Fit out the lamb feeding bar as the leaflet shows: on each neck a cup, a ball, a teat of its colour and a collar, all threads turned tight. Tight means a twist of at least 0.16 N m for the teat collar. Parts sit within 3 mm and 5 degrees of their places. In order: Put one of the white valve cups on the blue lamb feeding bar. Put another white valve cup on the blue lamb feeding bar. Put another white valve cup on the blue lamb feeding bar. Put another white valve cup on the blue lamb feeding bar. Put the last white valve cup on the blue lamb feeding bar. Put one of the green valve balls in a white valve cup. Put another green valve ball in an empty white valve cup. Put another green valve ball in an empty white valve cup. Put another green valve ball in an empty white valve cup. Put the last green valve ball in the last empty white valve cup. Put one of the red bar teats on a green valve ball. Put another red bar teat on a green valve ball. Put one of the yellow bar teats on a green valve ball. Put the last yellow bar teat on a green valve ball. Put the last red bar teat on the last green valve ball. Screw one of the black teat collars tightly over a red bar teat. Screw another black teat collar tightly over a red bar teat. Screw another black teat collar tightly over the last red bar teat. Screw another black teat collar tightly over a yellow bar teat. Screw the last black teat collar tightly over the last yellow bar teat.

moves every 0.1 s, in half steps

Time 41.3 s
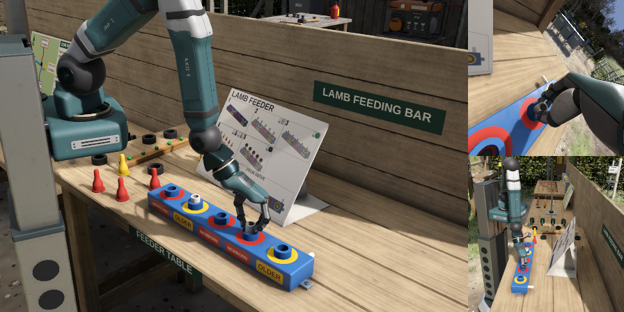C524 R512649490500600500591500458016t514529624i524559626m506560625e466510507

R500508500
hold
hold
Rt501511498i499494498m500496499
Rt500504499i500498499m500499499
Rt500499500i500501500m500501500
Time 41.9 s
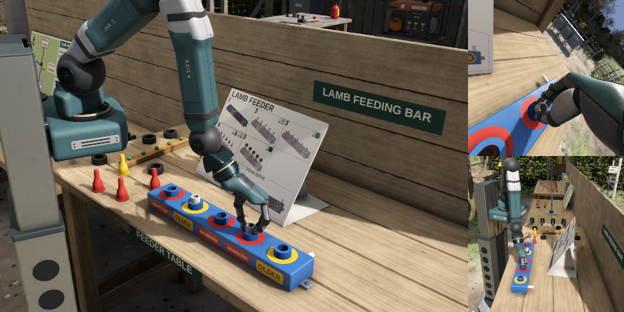C524 R512649490500600500591500458016t514528625i524559626m506560625e466511507

Rt500497500i500503500m500503500
Rt500495500i500505500m500505500
Rt501494500i500512500m500509500
Rt501498500i500512500m500506500
Rt501501500i499507500
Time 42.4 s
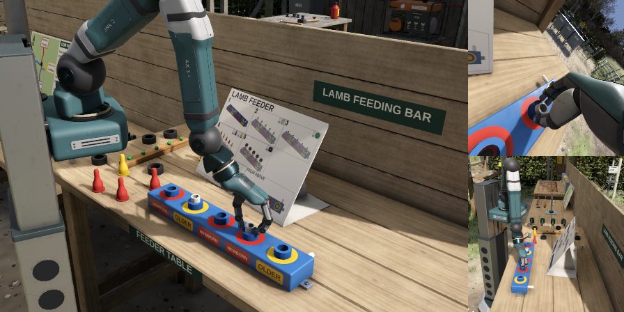C524 R512649490500600500591500458032t514522625i524570625m506568625e466511507

Ri499500500m500501500
Ri500498500
hold
Ri500499500
Ri500499500
R500496500t500495500i500505500m500506500
R500482502t500488500i500513500m500513500
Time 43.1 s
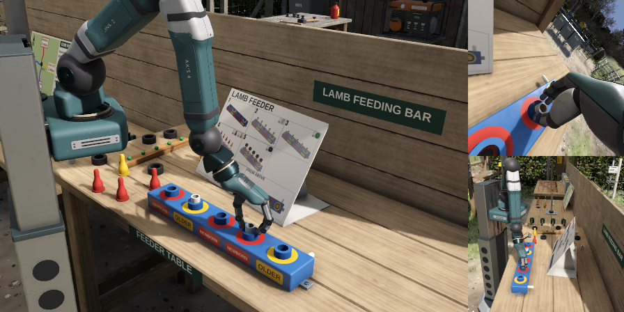C524 R512649490500600500591500458033t515523625i524570625m506571625e466511507

R499466506500498500500
R499450528500492500500
R501442554500486500500
R504442578500482500500
R503448590500478500500
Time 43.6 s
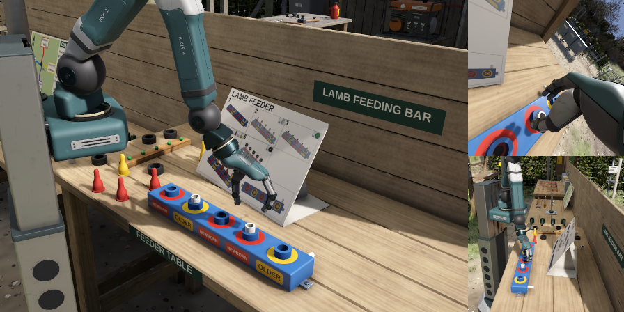C524 R512638498500600500594500465055t515512625i524582625m506582625e458500515

R503454592500476500500
R503462588500478500500
R504474578502480500500
R502488566502484502500
R503502544502490502500
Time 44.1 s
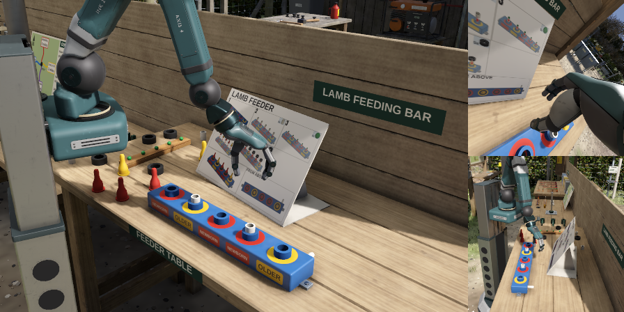C524 R513628520500600500599500485055t515512625i524582625m506582625e451494526

R503510526500494500500
R501508512
hold
hold
hold
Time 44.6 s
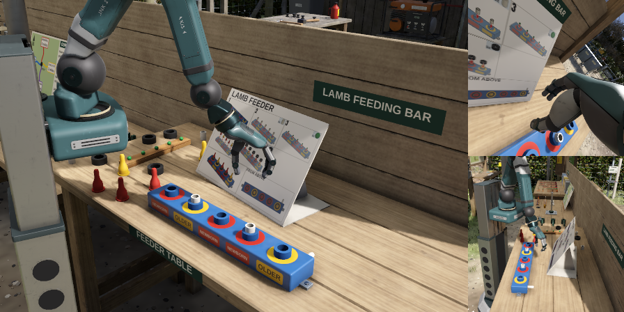C524 R513629524500600500599500488055t515512625i524582625m506582625e452495528

B500500499
B500500491
B500500477
R500500498 B500500460
B500500447
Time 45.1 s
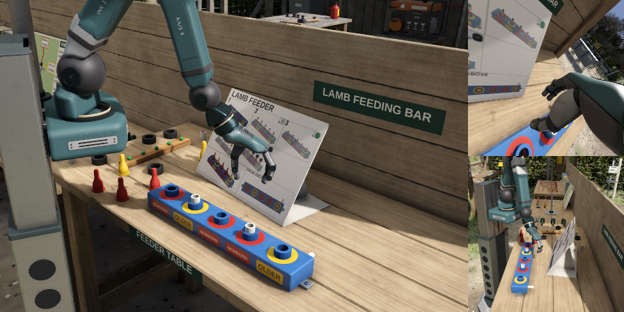C524 R512629514500600500598500480055t515512625i524582625m506582625e452495524

B500500437
R500500500 B500500430
R500500498 B500500428
B500500431
B500500439
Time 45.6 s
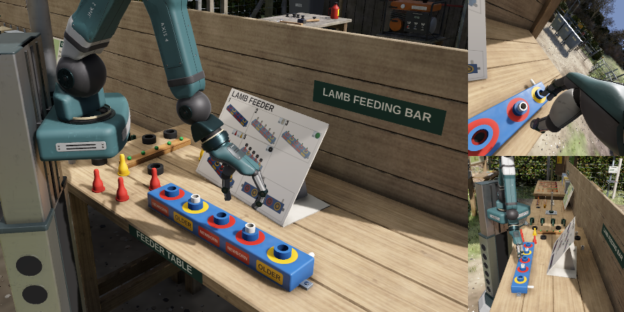C524 R505629485500600500590500456055t515512625i524582625m506582625e450495510

B500500449
R500500502 B500500463
B500500479
B501500497
R500500502500500500500 B505500515
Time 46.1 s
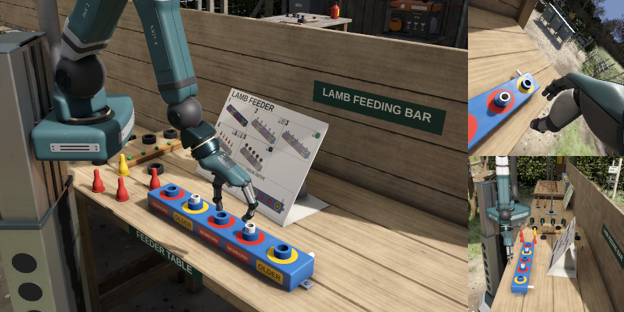C524 R501629475500600500585500448055t515512625i524582625m506582625e448495503

B511500533
B516501548
R504502501 B520501560
B522501566
B523501568
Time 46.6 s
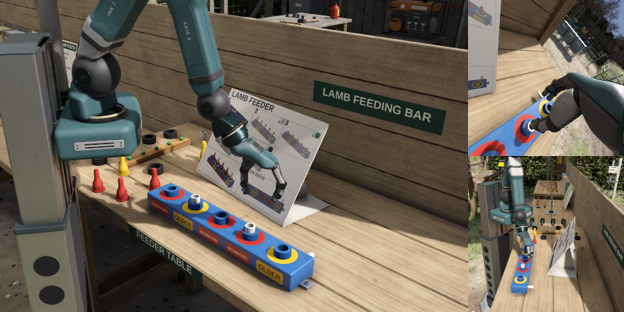C524 R519630499500600500594500466055t515512625i524582625m506582625e460495514

B523501567
B520501559
B516501548
R498498500 B511501531
R498498498 B505500514
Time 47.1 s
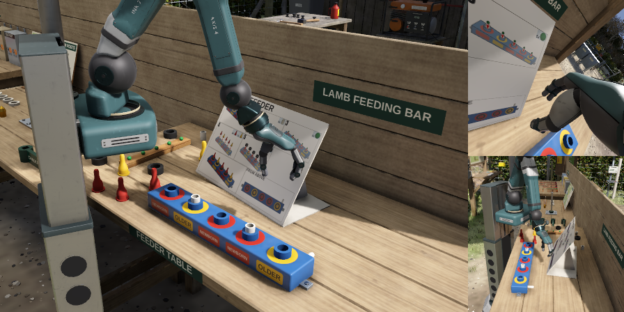C524 R531630522500600500599500483055t515512625i524582625m506582625e470495528

hold
hold
hold
hold
R500480502
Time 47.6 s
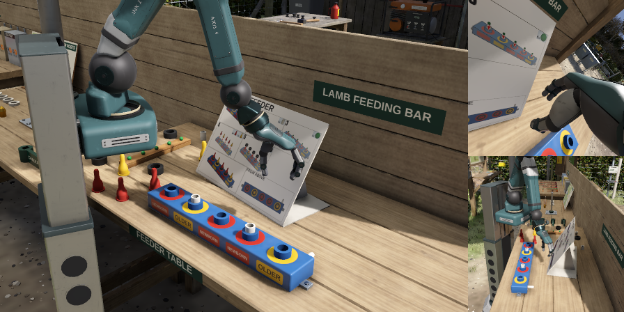C524 R531629522500600500599500483055t515512625i524582625m506582625e470495528

R501456506500498500500
R500432520502496502500
R503420538504494503500
R505416558507492507500
R507422572507490509500
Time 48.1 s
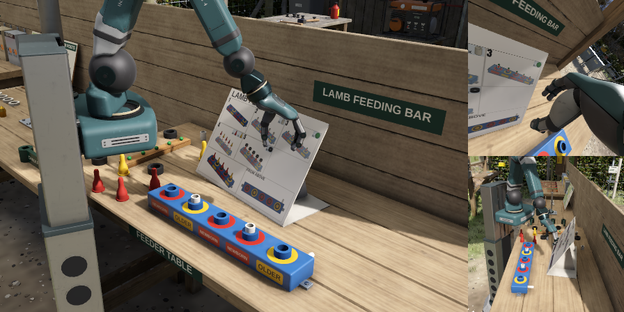C524 R531610531496600503599504488055t515512625i524582625m506582625e454487533

R508430584509490509500
R509440592509490511500
R510446598510490513500
R511452601508490515500
R511456605508494517500
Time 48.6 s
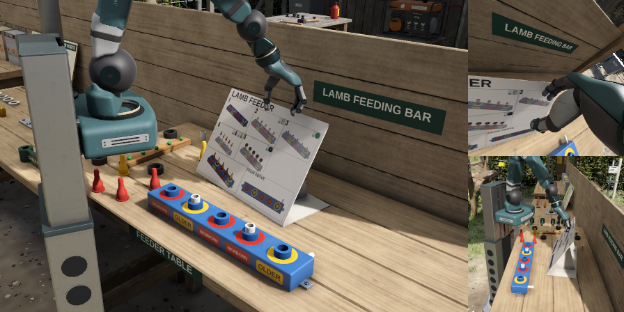C524 R533595555484598509599516498055t515512625i524582625m506582625e444484538

R513462607509498521500
R516474611507500523500
R518488615507502523500
R518504613505504522500
R518518611503504522500
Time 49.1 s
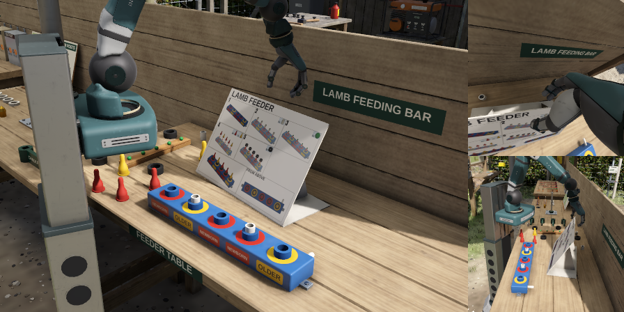C524 R537591583465593515593536498055t515512625i524582625m506582625e454487545

R515538605500504518500
R510554599500502516500
R501568589499498512500
R494576581499496508500
R489582572499496506500
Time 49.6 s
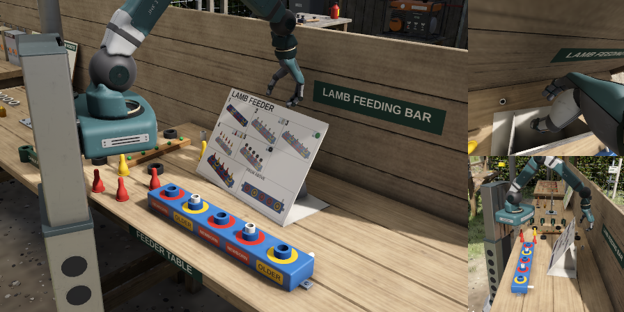C524 R537607607453587513588547498055t515512625i524582625m506582625e470498560

R484588564499494504500
R479592557500492502500
R474592554502490500500
R474592552502488498500
R474592548502488498500
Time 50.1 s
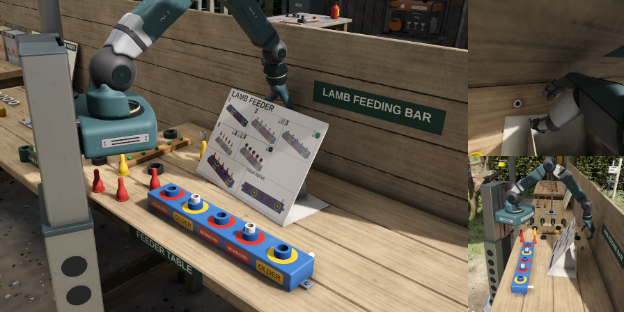C524 R531632622451587508587549506055t515512625i524582625m506582625e479511573

R473590544500490500500
R474582537500492500500
R479570529502494498500
R484556520502494498500
R490538513
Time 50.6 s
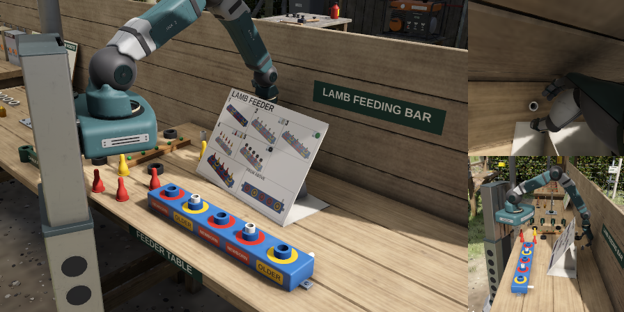C524 R526651630451587505587549512055t515512625i524582625m506582625e483523583

R495526509500498500500
hold
R498504500
hold
hold
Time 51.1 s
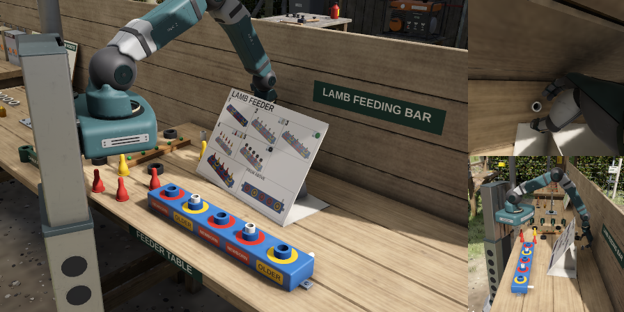C524 R525653631451587504587549512055t515512625i524582625m506582625e483526584

hold
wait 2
R498514502t500507500i500495500m500495500
R496530502
R494542503500498500500t500506500i500495500m500495500
R496542502t500505500i500495500m500495500
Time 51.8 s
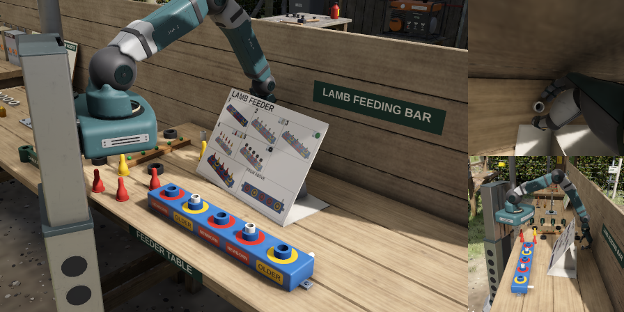C524 R524658631451587504586549513044t515518625i524578625m506578625e485530586

R498534500i500495500m500495500
R500522500t500504500i500495500m500495500
Rt500505500i500495500m500495500
Rt500505500i500495500m500495500
R500500498t500505500i500495500m500495500
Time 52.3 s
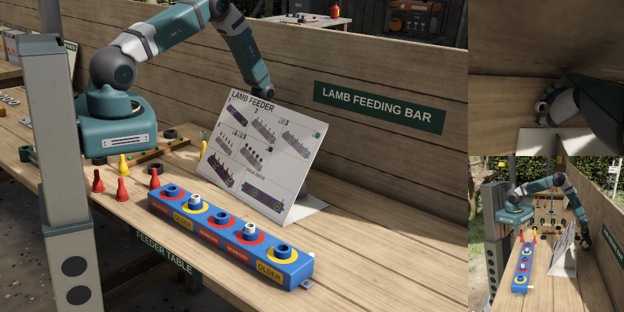C524 R524664631451587504586549513030t515524625i524570625m506570625e486533587

Rt500505500i500495500m500495500
Rt500506500i500495500m500495500
Rt500505500i500495500m500495500
R500500500t500500499i500494500m500495500
Rt500504498i500498499m500499499
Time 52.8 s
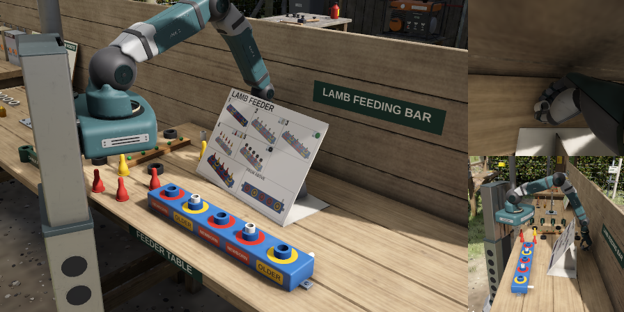C524 R524664631451587504587548513020t515529625i524563626m506563626e486533587

Rt501510497i499497498m500498498
Rt501516496i499496498m500496498
Ri499494498m500495498
Rt501512497m500494498
R500496500i499493498
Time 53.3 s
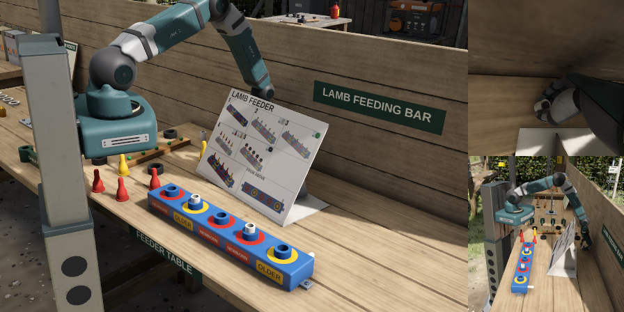C524 R524664631451587504587548513017t515532624i524564625m506564625e486533587

R500480500t502511497
R503460496500502500500
R517440478500506500500
R531432456500510500500
R546440436500516500500
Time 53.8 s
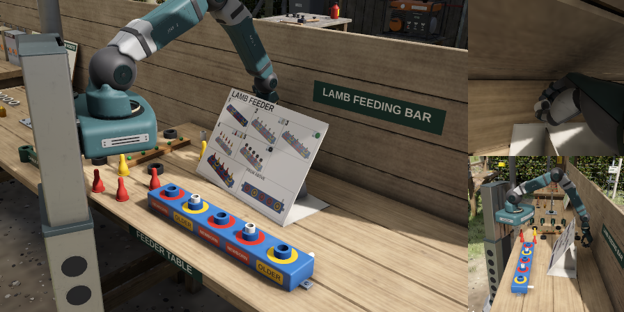C524 R528652627451587506587548509017t515532624i524564625m506564625e485525582

R557450422500520500500
R562464416500522502500
R566472413498522502500
R568478411500522500500
R568482411500522500500
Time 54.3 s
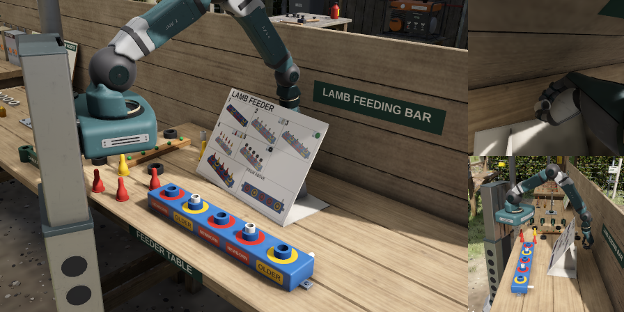C524 R544643605453587516587548492017t515532624i524564625m506564625e489519568

R567486409500520500500
R569488409500518498500
R570490411500518498500
R570492413500516496500
R570494413500514496500
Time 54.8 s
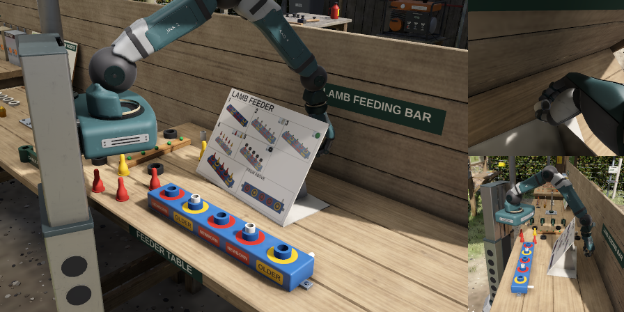C524 R563639582458587524585547477017t515532624i524564625m506564625e496521555

R572496413500512496500
R572500413499510494500
R570502415499506492500
R566504411497504492500
R559510408497502490500
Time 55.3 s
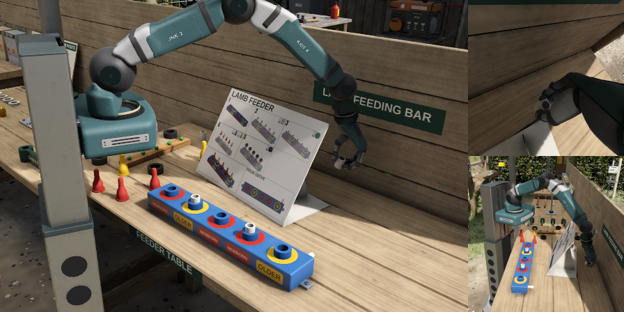C524 R582639560464590526585543469017t515532624i524564625m506564625e503529544

R544516402497500488500
R525520396495500489500
R505520393495500489500
R487522393495502491500
R473520395495504491500
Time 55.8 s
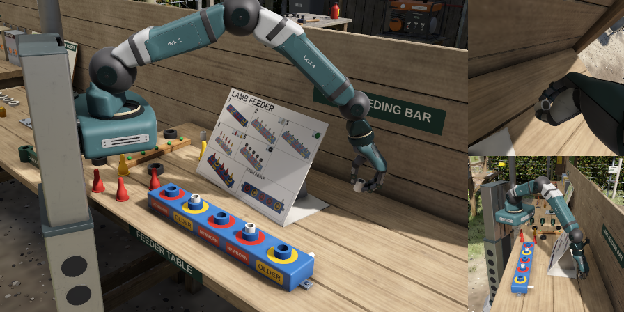C524 R587645532473594522588534467017t515532624i524564625m506564625e505533531

R459518398493504491500t502511497m500493497
R442514404493504493500
R429510414493504495500
R417506428493504495500
R406504439493504495500
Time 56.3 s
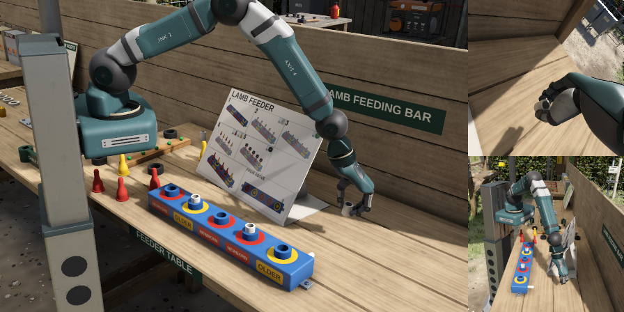C524 R574648510479596518589526463017t516532624i524564625m507564625e498524520

R399506450493504495500
R398512460494502497500
R406528471496502499500
R419542480496502499500
R446552489
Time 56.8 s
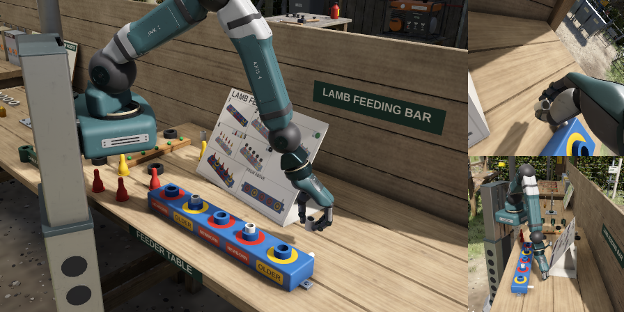C524 R547654499485598514589520458017t516532624i524564625m507564625e492518513

R473552493
R489542495500502502500
R498530498
hold
R500504500
